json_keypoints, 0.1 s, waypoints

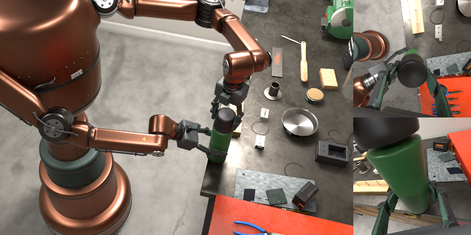R 538 451 81, 39 78 -50, 90 -44 1, 72. L 538 451 241, -1 -1 -100, 91 41 -1, 71. Camera 1182 -180 1360, -52 34 -79, 52 86 3
{"right": {"points": [491.4, 357.5, 140.6, 496.5, 470.8, 80.3, 578.8, 430.3, 81.0]}, "left": {"points": [538.2, 451.7, 361.0, 579.2, 469.4, 240.6, 496.0, 432.1, 241.4]}}

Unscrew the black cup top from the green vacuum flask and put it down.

{"right": {"points": [491.8, 356.6, 139.8, 500.9, 468.4, 79.9, 576.1, 430.8, 80.1]}, "left": {"points": [538.9, 451.9, 359.6, 559.2, 487.3, 239.5, 517.7, 415.9, 239.8]}}
